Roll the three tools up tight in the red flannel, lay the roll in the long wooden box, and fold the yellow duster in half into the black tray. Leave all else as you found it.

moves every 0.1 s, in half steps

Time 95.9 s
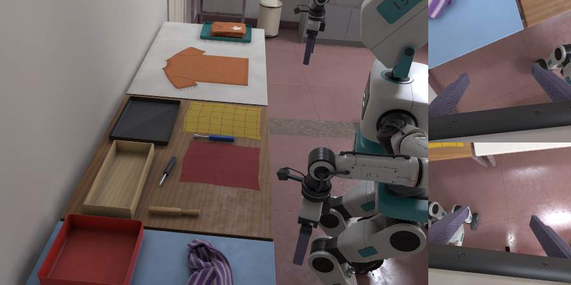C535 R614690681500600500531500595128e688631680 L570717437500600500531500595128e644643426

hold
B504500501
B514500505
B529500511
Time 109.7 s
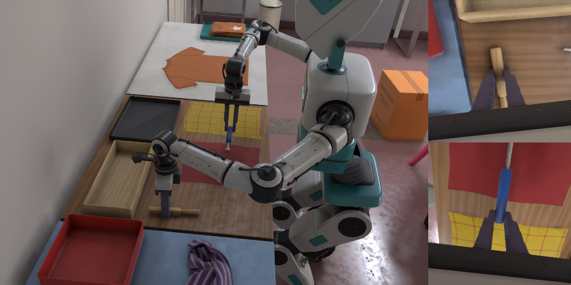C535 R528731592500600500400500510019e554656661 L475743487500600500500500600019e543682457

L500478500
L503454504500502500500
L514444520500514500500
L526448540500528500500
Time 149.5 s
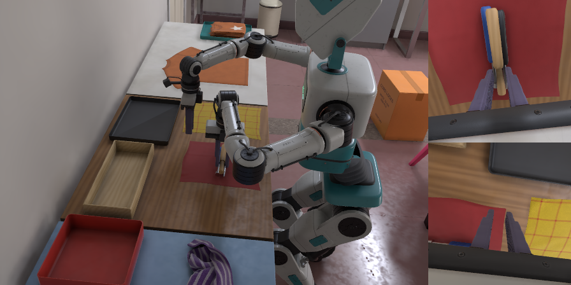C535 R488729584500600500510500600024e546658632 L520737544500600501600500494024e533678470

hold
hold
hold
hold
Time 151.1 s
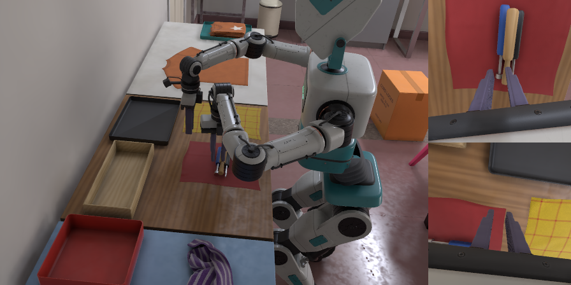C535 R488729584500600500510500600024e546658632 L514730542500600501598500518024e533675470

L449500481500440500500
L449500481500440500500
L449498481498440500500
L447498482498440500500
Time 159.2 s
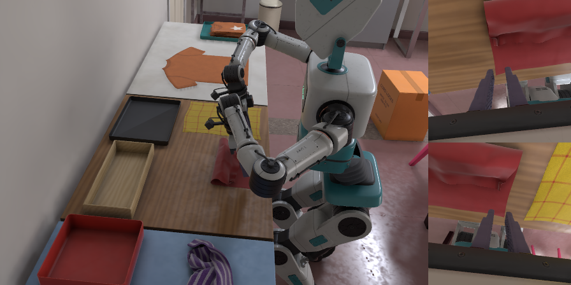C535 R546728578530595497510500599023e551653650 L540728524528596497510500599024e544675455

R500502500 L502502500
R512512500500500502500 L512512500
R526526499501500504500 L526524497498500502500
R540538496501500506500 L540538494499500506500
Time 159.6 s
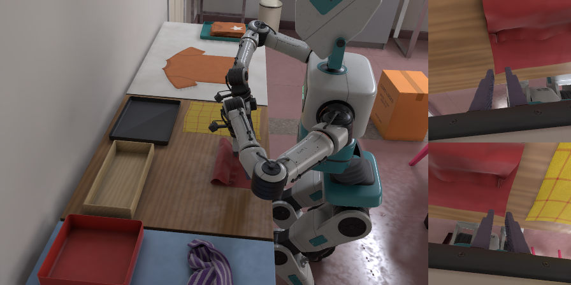C535 R549732578528596497510500600023e551653651 L544732523527596497510500599024e545676454

R548546497502500508500 L546548495502500508500
R540542496 L538544495
R526534497 L524534497500500502500
R514528497498500500500 L512528500
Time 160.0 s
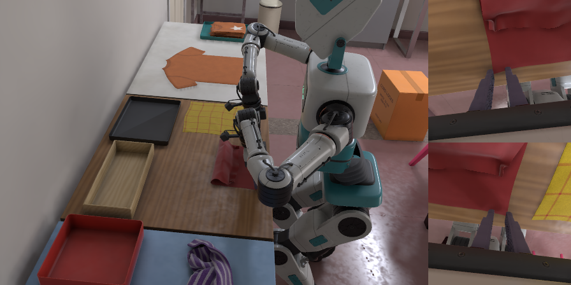C535 R557741577525597498510500600023e550656651 L551741523524597497510500599024e549679451

R508524500500500500495 L508522500500500500495
R504514499500500500500 L504514501e501500496
R502508498500500500490e499496496 L502508502500500500490e500496498
R501508496
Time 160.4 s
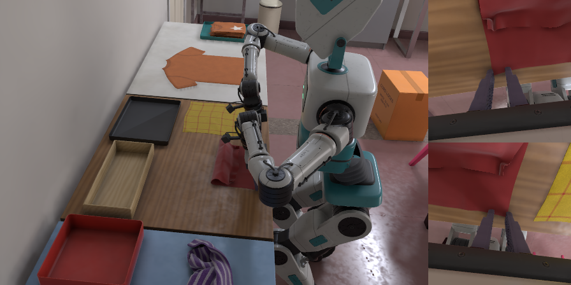C535 R558743577524597497510500599014e550656651 L552743523523597497510500599020e549679450

R501508496500500500490 L501508504500500498490
R500508500500500500493 L500508500500500498493
R500508498500500498493 L500508502500500500493
hold
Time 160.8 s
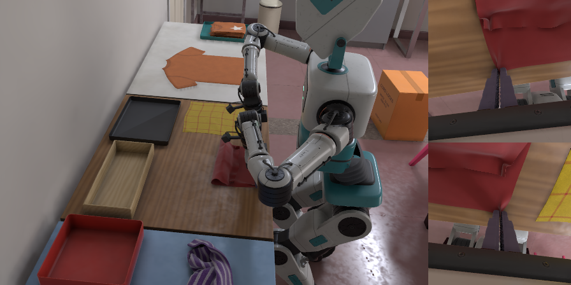C535 R558743576524597497511501599004e550656650 L552743524523597498510499599004e548680451

R500508500502498500495
L502508498
hold
hold
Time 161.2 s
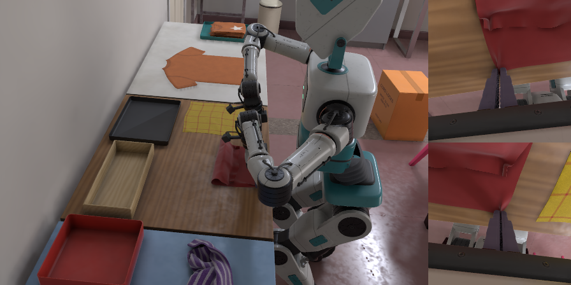C535 R558743576524597497510501600001e550656649 L552743524523597498510500599004e548680451

hold
hold
hold
hold
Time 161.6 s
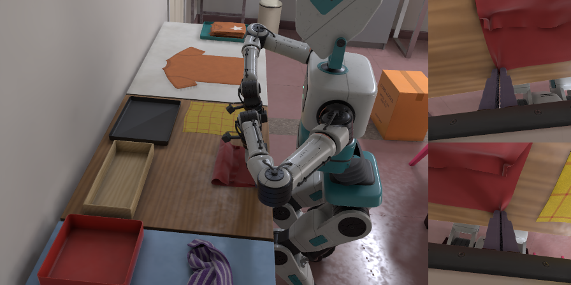C535 R558743576524597497510501600001e550656649 L552743524523597498510500599004e548680451

hold
hold
hold
hold
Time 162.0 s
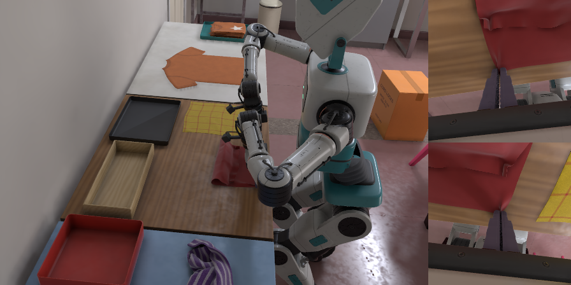C535 R558743576524597497510501600001e550656649 L552743524523597498510500599004e548680451

hold
R500504502 L500504498
R498490502500500498500 L498490498499500496500
R492472502499500496500 L494472499499500496495
R484458503499500496500 L485458499501500496500
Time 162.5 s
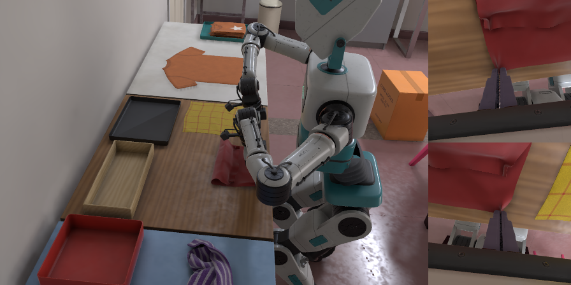C535 R557740576525597496510501600001e550655650 L551740524525597498510499599004e548679451

R476454505497500496500 L475454499501500496500
R467450507497500494500 L467452500501500494500
R461448508496500493500 L460448502501500494500
R453452509498500492500 L449450502501500494500
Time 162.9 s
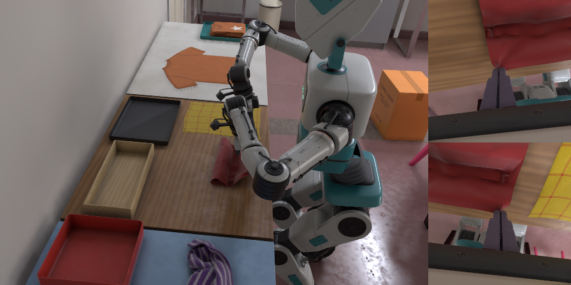C535 R549728577530595493510504599001e551653652 L543728525529596501510496599002e546675453

R445456509499500494500 L443458501500500492500
R437468510497500494500 L437468502500500492500
R433480511497500494500e493504483 L433480503503500493500e476482523
R431496512498500492500e491510477 L429496504501500494500e476478523
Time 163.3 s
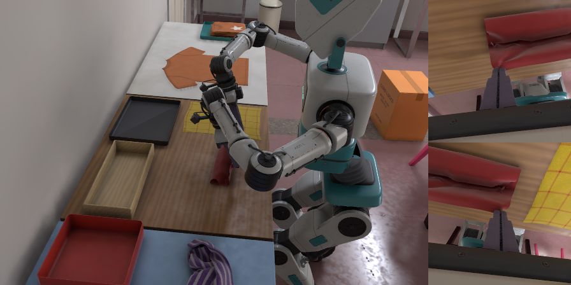C535 R535721578534594490510507599001e550654650 L529721526535594503510493599002e541673458

R433510511499498494500e488516470 L431510501501500494500e477490529
R439524512497498494500 L437524500501502496500
R447534510497500494500 L447534500501502496500
R459542510499500496500 L459542498499500496500
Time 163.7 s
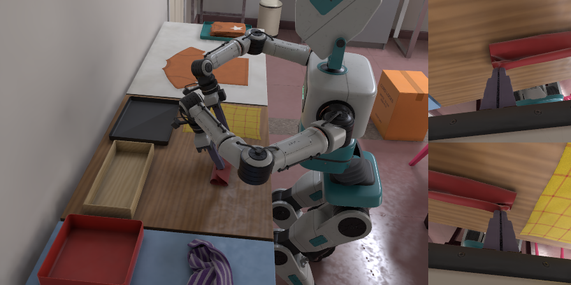C535 R523727579539591487510510599001e548659644 L517727527540592505510490599002e536673464

R471546508500500498500 L471546496499500496500
R483544507500500498500 L483544495500500498500
R491540508502500498500 L491540496500500498500
R499530506502500498500 L501530494
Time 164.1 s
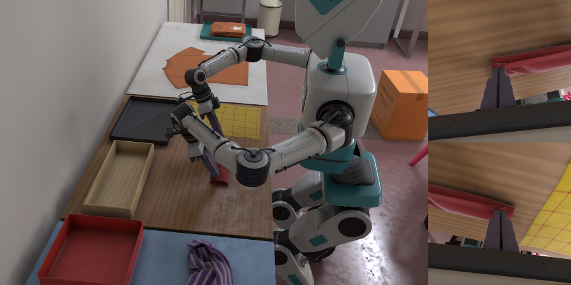C535 R520735579541590486510511599001e546666641 L514735527543590506510489599002e535677466

R505520505502500498510 L507520493498500498510
R505512505502500500500 L505512493
R503506506
R500502502
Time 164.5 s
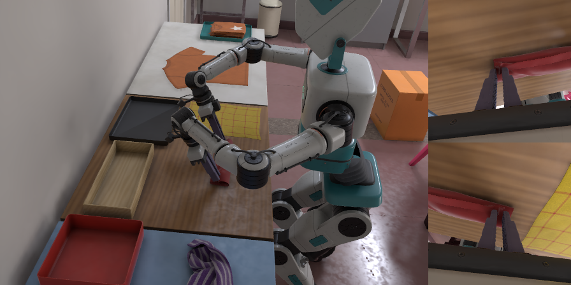C535 R521737580542590486510511599011e546667641 L515737526543590506510489599012e535678466

hold
hold
hold
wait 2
R499480504 L497482496
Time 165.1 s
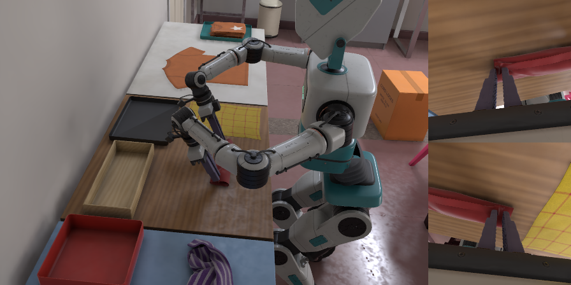C535 R521737580542590486510510599011e546667641 L515737526543590505510490599012e535678466

R496462513500502500503 L495464495500502502505
R498458529502512502500e510466531 L496458499503512504500
R499466549507524503506 L500464508505524505515e492472510
R503480567511538506500 L505476524508538509500e487466517
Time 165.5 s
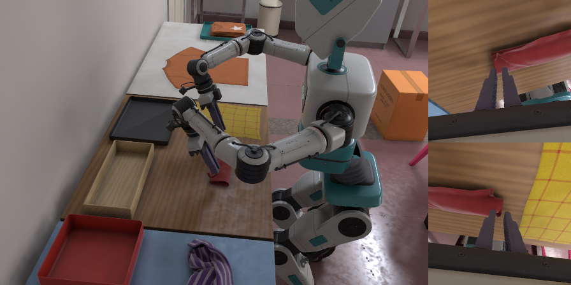C535 R520728588538591484523507597017e548661648 L514728527540592503523487597022e535674466

R506494580514548507505 L509490533509548513525e486472521
R507498588516554507500 L511496537509552515500e488484521
R507498588515556505505 L510496539511554514510e487488525
R509500588515556505500 L510496539511554514500
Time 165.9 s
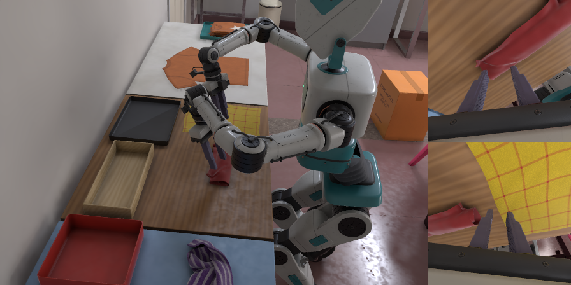C535 R521728607525595482560499580027e558655667 L516727535530595495560485578047e532669471

R508498590516554507504 L510496539511554514511
R508496592516554507500 L508496541511554514500
R508498592518556507505 L508496541511554512510
R508498592518556507500 L510496543511554512500
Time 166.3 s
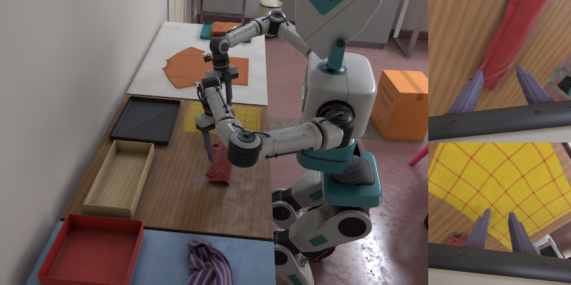C535 R523728627512598486588496548036e571652682 L518726544517598493588488546068e529669477

R508498592516554507504e559484541 L508496541513552514510
R508498592516554507500 L508496541513552514500e495490515
R508498590515552505503 L510496541511550512507e493494518
R508498580515546505500 L509496537508544511500e493500518
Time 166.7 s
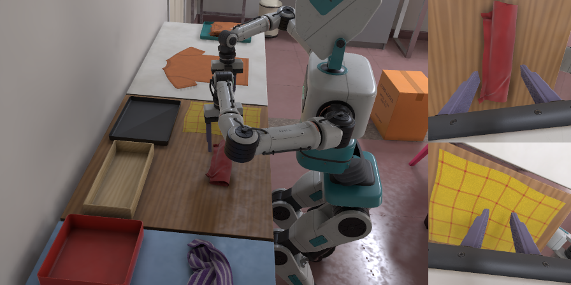C535 R524727645504600493599497514043e584650691 L520726552506600496599495512085e528668481

R507498566513538506500 L506498529508536509500e496498511
R507498546509528502500 L504498522505526507500
R503498528504518501500 L503498514503516506500
R501500514 L501500506502508502500
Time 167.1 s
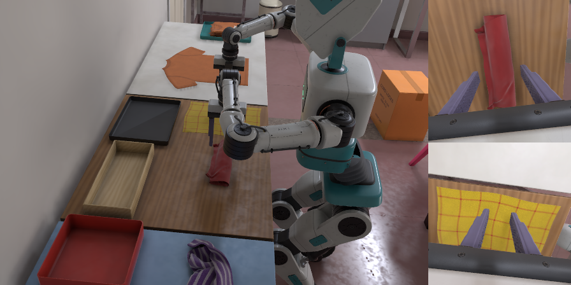C535 R526727656500600499600500490043e590650694 L521725557500600500600500490085e527667483

R499500504502502500500 L500500502502502500503
hold
hold
hold
